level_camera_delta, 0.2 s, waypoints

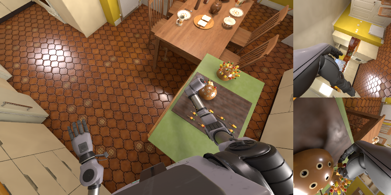R 500 763 383, 92 39 6, -29 57 77, 2, tips 12 35 123, 22 60 126, 5 45 63, -12 43 56, -28 40 51. L -355 580 -4, -63 61 49, -1 62 -78, 96, tips 15 12 123, 26 -105 124, 5 -106 125, -16 -106 122, -40 -102 103. Base. Camera 840, 0 95 31, 100 0 0

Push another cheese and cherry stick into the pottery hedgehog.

R499498502500500500501t501500500i500500499m500500500r500500500l500499501 L500500500m500500500
